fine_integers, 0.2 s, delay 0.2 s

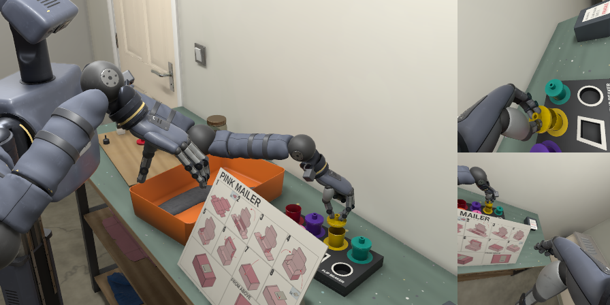R 460 -201 1321, 0 0 -100, 97 26 0, 96, tips 15 -12 123, 21 106 124, 4 106 125, -13 107 122, -28 104 102. L 758 228 1008, 0 0 -100, -99 -15 0, 7, tips 15 -36 124, 24 -59 125, 6 -57 125, -10 -43 56, -22 -42 51. Base. Camera 792 -974 1783, -24 86 -44, 96 26 -2
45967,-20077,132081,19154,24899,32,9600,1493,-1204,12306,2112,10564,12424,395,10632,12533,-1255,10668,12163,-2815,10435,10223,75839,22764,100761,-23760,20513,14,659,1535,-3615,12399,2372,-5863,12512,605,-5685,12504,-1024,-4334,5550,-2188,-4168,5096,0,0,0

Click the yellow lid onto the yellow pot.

45905,-20003,132118,19154,24901,33,9600,1492,-1200,12307,2112,10562,12425,393,10631,12533,-1256,10666,12164,-2815,10434,10224,76259,21810,99442,-23529,20834,-74,0,1412,-4831,11993,2200,-5206,12297,568,-5117,12283,-1039,-4367,5522,-2145,-4165,5100,5,1,-3
